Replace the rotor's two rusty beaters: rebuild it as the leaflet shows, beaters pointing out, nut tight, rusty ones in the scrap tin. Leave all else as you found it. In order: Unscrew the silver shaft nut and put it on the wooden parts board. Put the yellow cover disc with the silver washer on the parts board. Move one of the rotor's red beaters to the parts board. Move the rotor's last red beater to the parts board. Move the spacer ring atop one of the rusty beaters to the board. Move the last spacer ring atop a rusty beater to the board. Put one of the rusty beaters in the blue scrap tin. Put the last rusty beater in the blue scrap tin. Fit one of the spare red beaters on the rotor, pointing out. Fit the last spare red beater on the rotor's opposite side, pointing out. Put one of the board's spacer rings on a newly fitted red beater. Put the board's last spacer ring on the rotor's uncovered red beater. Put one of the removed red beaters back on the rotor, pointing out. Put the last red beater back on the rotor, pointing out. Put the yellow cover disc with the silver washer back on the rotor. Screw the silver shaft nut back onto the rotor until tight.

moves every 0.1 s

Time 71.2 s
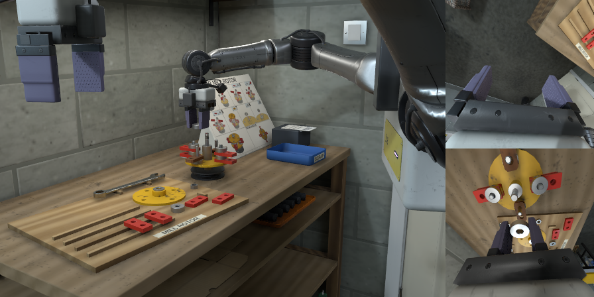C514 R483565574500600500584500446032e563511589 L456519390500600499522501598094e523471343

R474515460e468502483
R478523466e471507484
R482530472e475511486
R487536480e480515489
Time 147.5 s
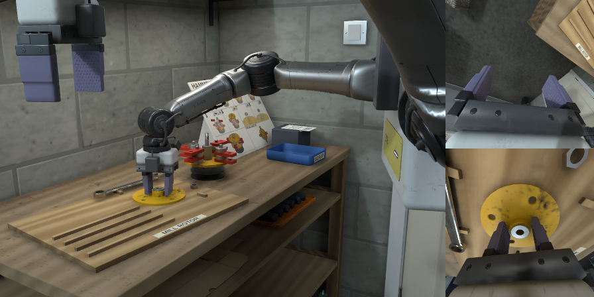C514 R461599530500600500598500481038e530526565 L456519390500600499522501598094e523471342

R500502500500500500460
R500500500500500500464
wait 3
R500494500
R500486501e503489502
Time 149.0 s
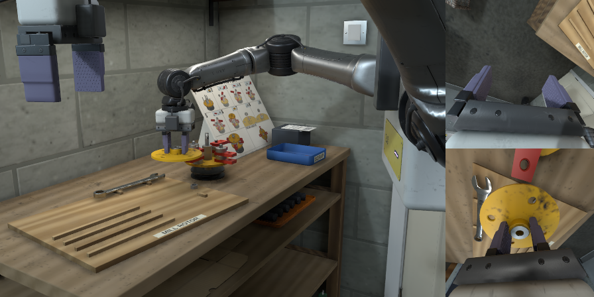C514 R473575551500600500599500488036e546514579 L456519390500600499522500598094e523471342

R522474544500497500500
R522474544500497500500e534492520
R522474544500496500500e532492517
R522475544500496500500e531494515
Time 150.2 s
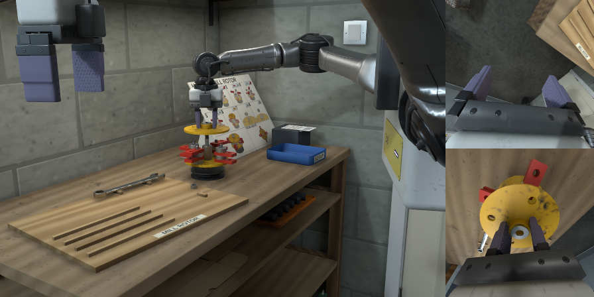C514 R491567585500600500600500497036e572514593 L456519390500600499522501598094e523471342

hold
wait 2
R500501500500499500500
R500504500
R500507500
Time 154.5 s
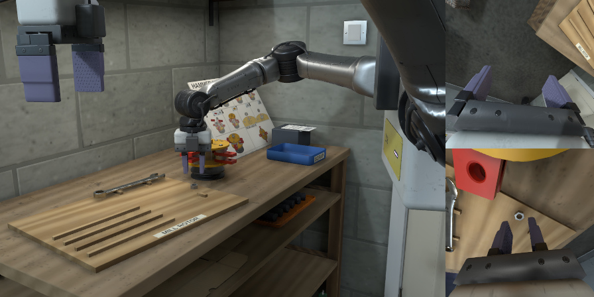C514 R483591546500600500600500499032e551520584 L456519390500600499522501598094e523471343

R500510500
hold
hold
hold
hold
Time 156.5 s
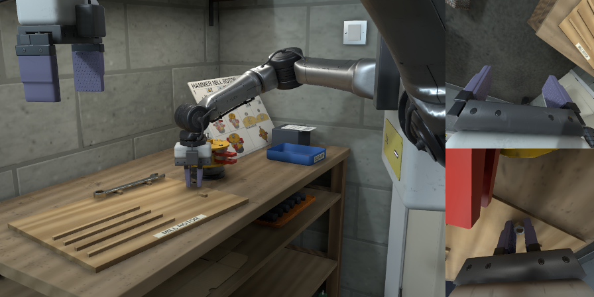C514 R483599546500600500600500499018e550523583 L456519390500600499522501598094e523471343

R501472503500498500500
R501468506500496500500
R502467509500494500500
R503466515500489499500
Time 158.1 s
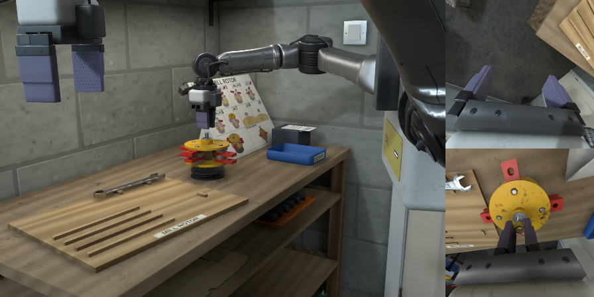C514 R490568586500600500556500583018e571515593 L456519390500600499522501598094e523471342

R500503500
hold
hold
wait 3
R501502499
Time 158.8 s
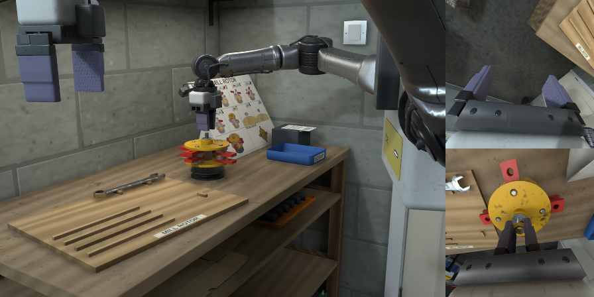C514 R490568586500600500557500583018e571515593 L456519390500600499522501598094e523471342

R501504498500501500500
R501505499
R500505500
R500505500
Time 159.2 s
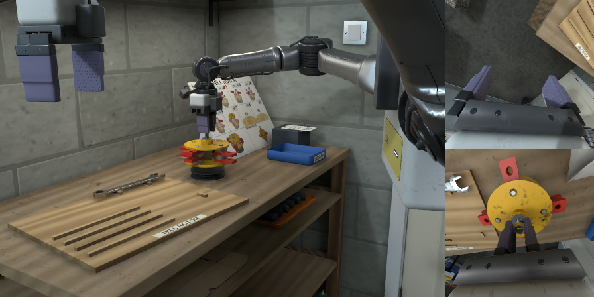C514 R490570585500600500557500582018e571516593 L456519390500600499522501598094e523471342

R500505500
hold
hold
hold
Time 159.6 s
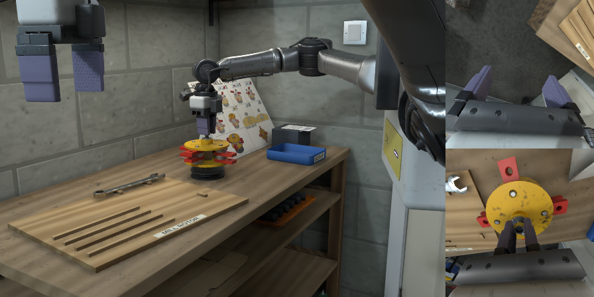C514 R490572585500600500557500582018e571517593 L456519390500600499522501598094e523471342

R500502500
R500505500500504500500
R500504500500523500500
R500502500500544500500
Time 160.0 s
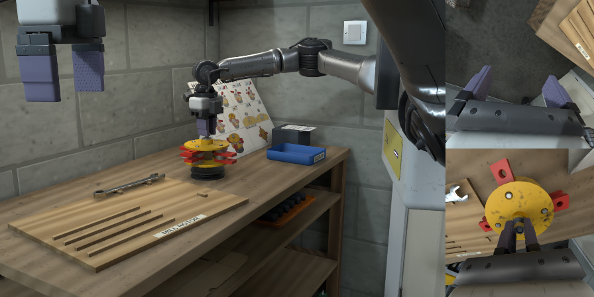C514 R491572585500600500574500567018e571517594 L456519390500600499522501598094e523471343

R500502500500556500500e499496499
R500502500501558500500
R500502500501558500500
R500502500500558500500
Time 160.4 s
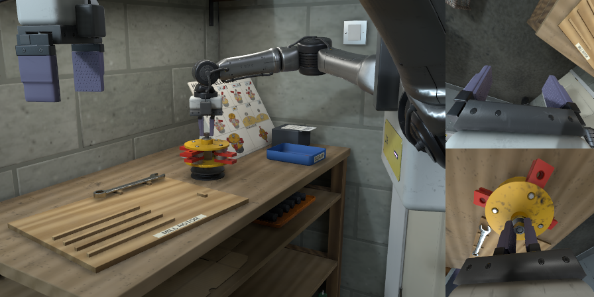C514 R490572585500600500600500490018e571516593 L456519390500600499522500598094e523471343

R500502500500559500500
R500502500500559500500e498496499
R500502500500558500500
R500502500500558500500
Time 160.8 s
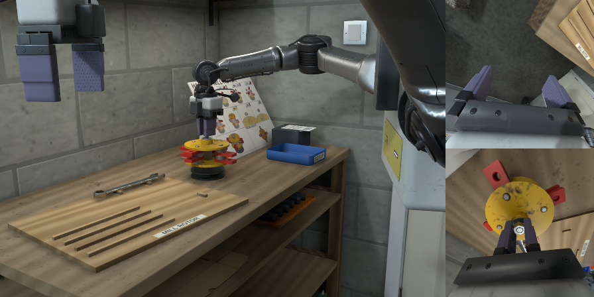C514 R490572585500600500558500419018e571515593 L456519390500600499522501598094e523471343

R500501500500558500500
R500501500501558500500
R500501500501558500500e500495499
R500501500500558500500
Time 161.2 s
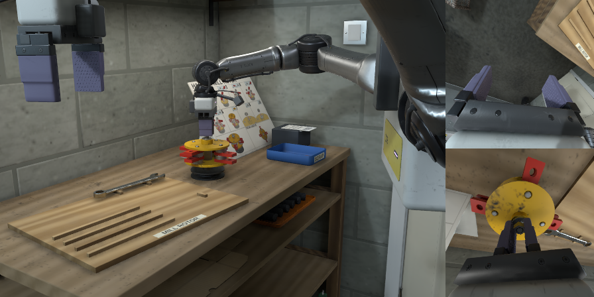C514 R490573585500600500478500403018e571514593 L456519390500600499522501598094e523471343

R500501500500558500500
R500501500500558500500
R500501500500558500500e500495499
R500501500500558500500
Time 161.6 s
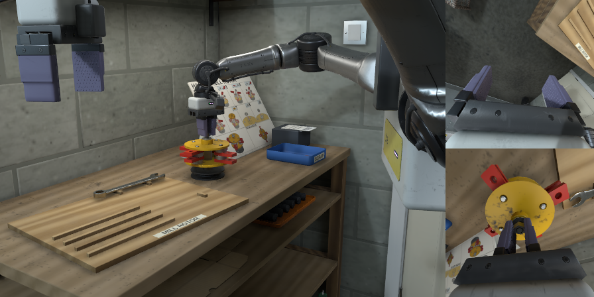C514 R490573586500600500412500453018e571513593 L456519390500600499522501598094e523471343

R500501500500557500500
R500501500500557500500
R500501500500558500500
R500501500500558500500e499496499
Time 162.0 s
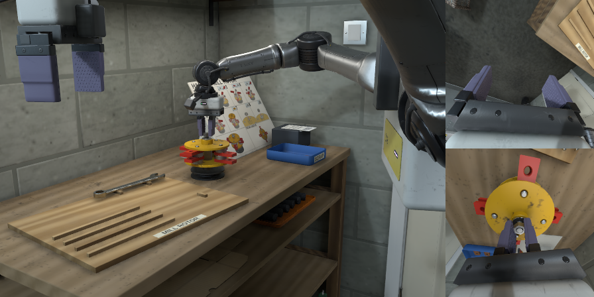C514 R491573586500600500406500535018e571512593 L456519390500600499522501598094e523471343

R500501500500558500500
R500501500500554500500
R500501499500534500500
R500501500500513500500
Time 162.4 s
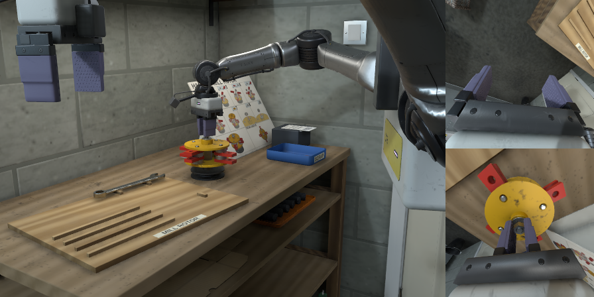C514 R491573585500600500444500583018e571511592 L456519390500600499522501598094e523471342

hold
hold
R500501500500499500513
hold
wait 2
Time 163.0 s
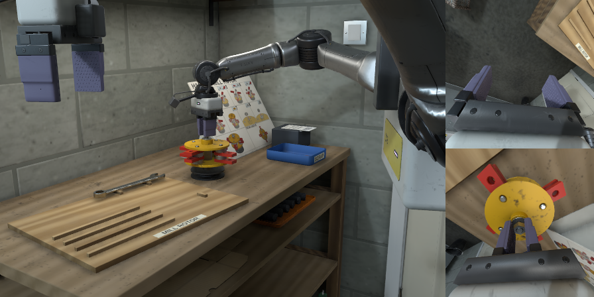C514 R491573585500600500444500583025e571511592 L456519390500600499522501598094e523471342

hold
hold
R500499500500496500500
R500500499500476500500e499497499
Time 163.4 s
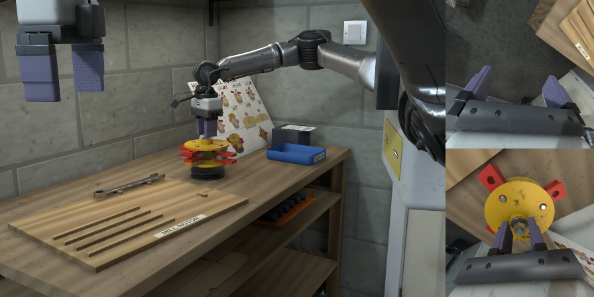C514 R491573586500600500442500581031e571511592 L456519390500600499522501598094e523471343

R500500500500454500500
R500500500500443500500
R500500500500441500500
R500500500500441500500
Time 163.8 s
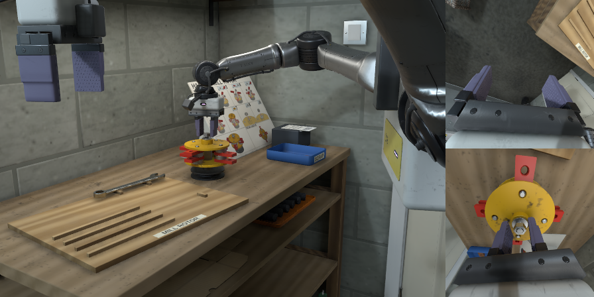C514 R491573585500600500402500520031e571512592 L456519390500600499522501598094e523471343

R500500500500441500500e500500500
R500500500500440500500
R500500500500440500500
R500500500500441500500
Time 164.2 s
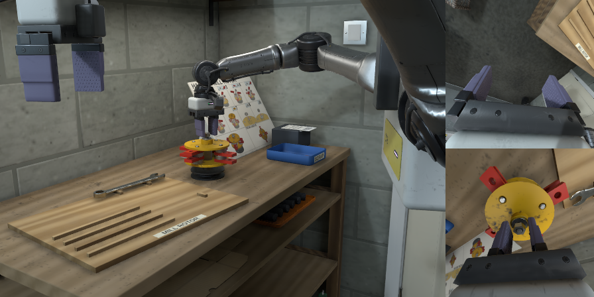C514 R491573585500600500422500437031e571513593 L456519390500600499522501598094e523471343

R500500500500441500500
R500500500500441500500e500500500
R500500500500441500500
R500500500500440500500
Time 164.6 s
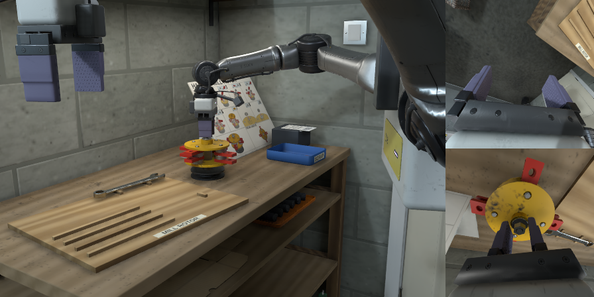C514 R490573585500600500497500400031e571514593 L456519390500600499522501598094e523471343

R500500500500440500500
R500500500500441500500e502503501
R500500500500441500500
R500501500500441500500e500500500
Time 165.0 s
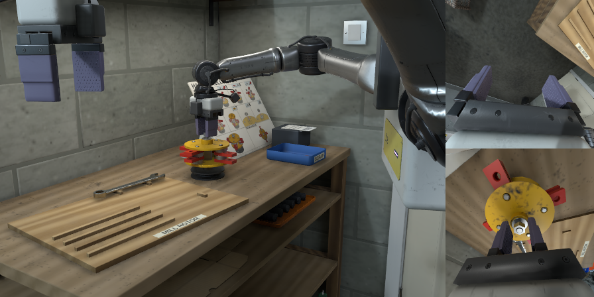C514 R491573585500600501575500434031e571516593 L456519390500600499522501598094e523471342

R500500500499440500500
R500499500500440500500
R500500501500441500500
R500500500500441500500e499500500
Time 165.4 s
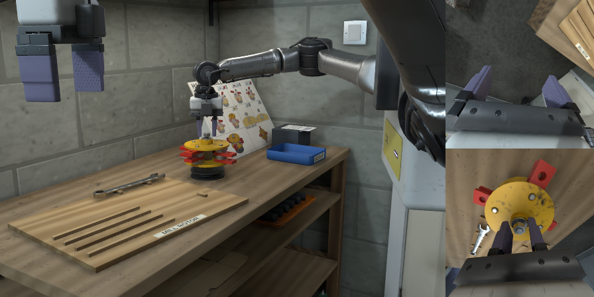C514 R491573585500600500599500515031e572517594 L456519390500600499522501598094e523471343

R500500500500441499500
R500500500500440500500
R500501500500444500469
R500500500500465500500
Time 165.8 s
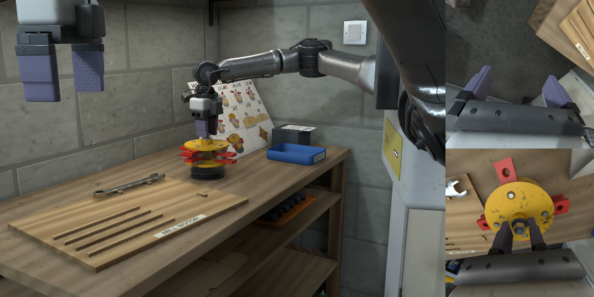C514 R491573585500600500554500584031e572518594 L456519390500600499522501598094e523471342

R499499500500487500500
R500500500
hold
hold
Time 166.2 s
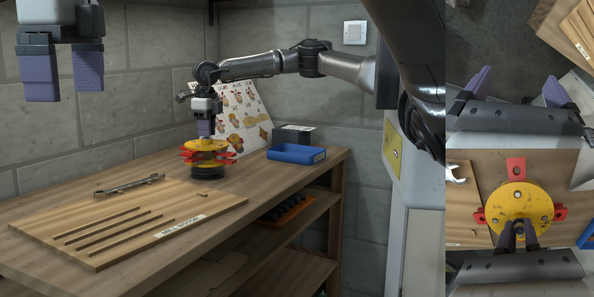C514 R490573585500600500543500590019e572518594 L456519390500600499522501598094e523471342

R500501500500504500500
R500501500500524500500e499496499
R500501500500546500500
R500501500500557500500
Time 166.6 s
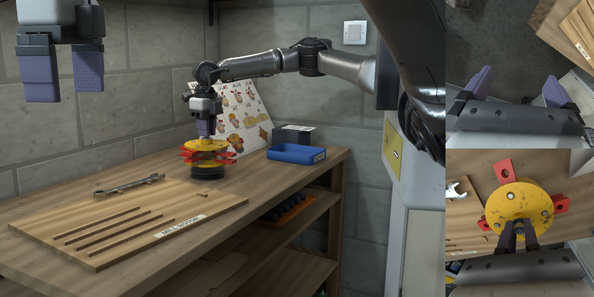C514 R490573586500600500571500570018e571517593 L456519390500600499522500598094e523471343

R500501499500560500500
R500501499500560500500e499496499
R500501499500559500500
R500501499500559500500
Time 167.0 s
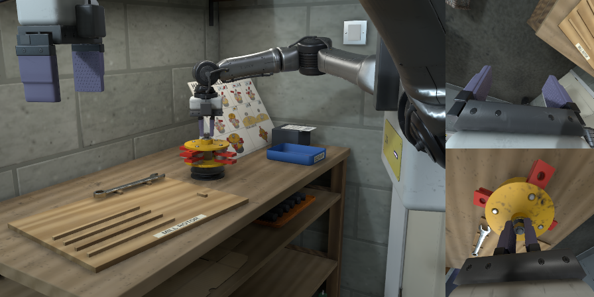C514 R491573586500600500600500491018e571516593 L456519390500600499522500598094e523471343

R500501499500560500500
R500501499500560500500e501498500
R500501499500559500500
R500501499500559500500e499495499
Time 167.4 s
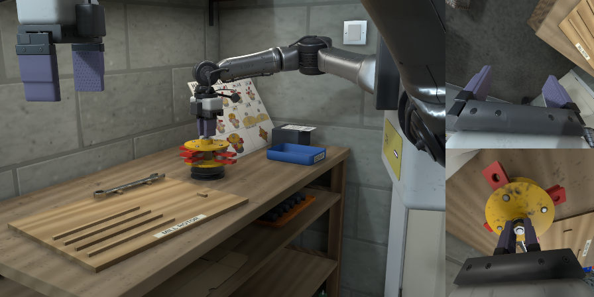C514 R491573586500600500557500418018e571515593 L456519390500600499522501598094e523471343

R500501500500559500500
R500501500500559500500
R500501500500560500500
R499501500500560500500e499496499
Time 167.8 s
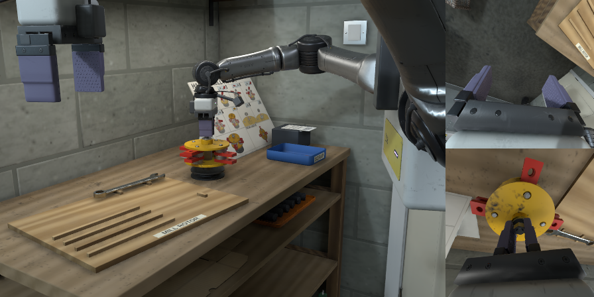C514 R491573585500600500474500404018e571515593 L456519390500600499522501598094e523471342

R499501500500560500500
R500501500501559500500
R500501500501559500500
R500501500500560500500e499497499
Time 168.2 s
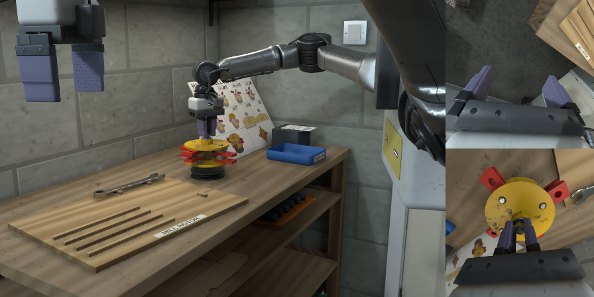C514 R491573585500600500409500458018e571513593 L456519390500600499522501598094e523471342

R500501500500560500500
R500501500500559500500
R500501500500559500500e500496499
R500501500500560500500
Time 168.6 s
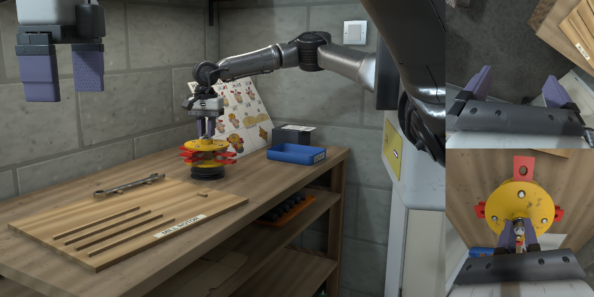C514 R490573585500600500410500543018e571512592 L456519390500600499522501598094e523471342

R500501500500556500500
R500501500500535500500
R500501500500513500500
hold
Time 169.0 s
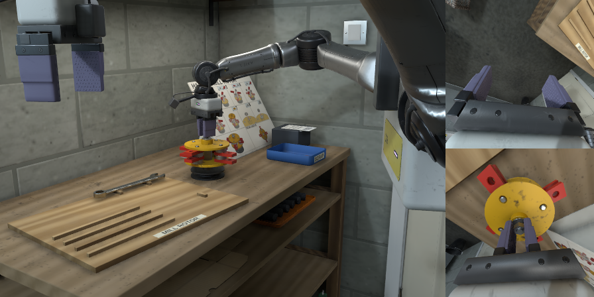C514 R490573585500600500444500583018e570511592 L456519390500600499522501598094e523471343

hold
R500501500500500500513
hold
hold
hold
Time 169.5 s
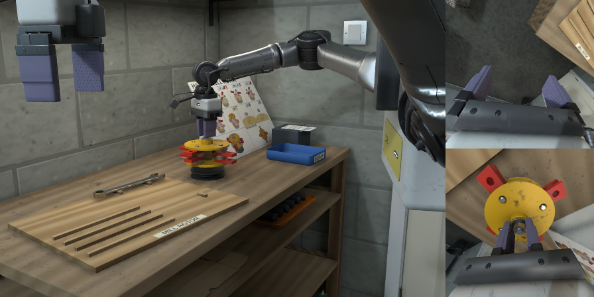C514 R490573585500600500445500583028e570511592 L456519390500600499522501598094e523471343

R500500500
hold
R500499500500495500500
R500500500500475500500e501499500
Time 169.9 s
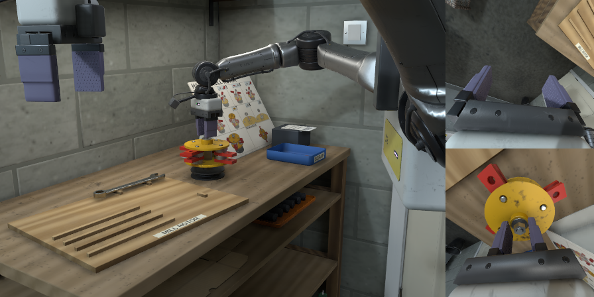C514 R490573585500600500439500579031e570511592 L456519390500600499522501598094e523471343

R500500500500454500500
R500500500500443500500
R500500500500441500500e502503501
R500500500500440500500
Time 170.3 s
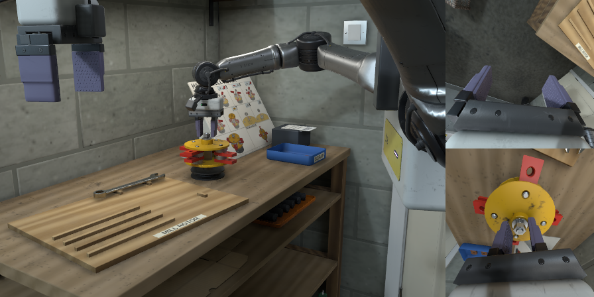C514 R490573585500600500400500509031e571512593 L456519390500600499522501598094e523471343

R500500500500440500500
R500500500500441500500e500500500
R500500500500441500500
R500499500500441500500
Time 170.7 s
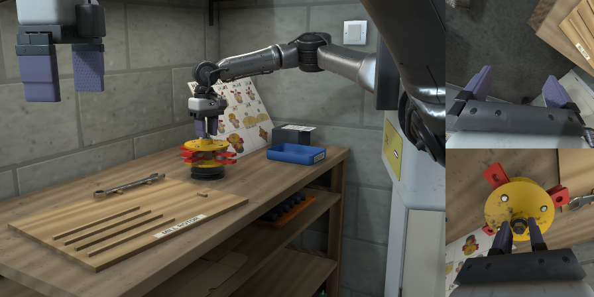C514 R490573585500600500429500429031e571513593 L456519390500600499522501598094e523471343

R501501500500441500500
R500500500500440500500
R500500500500440500500e500500500
R500500500500441500500
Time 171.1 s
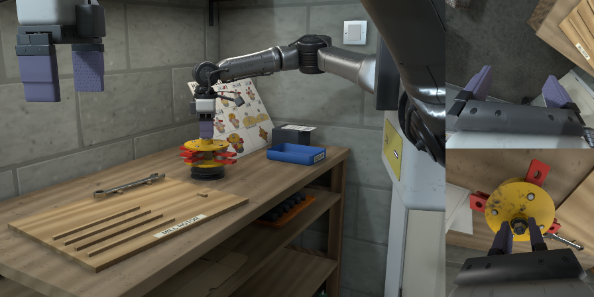C514 R491573585500600500498500400031e571515593 L456519390500600499522501598094e523471343

R500500500500441500500
R500501501500441500500
R500500500500440500500e499500500
R500500500500440500500
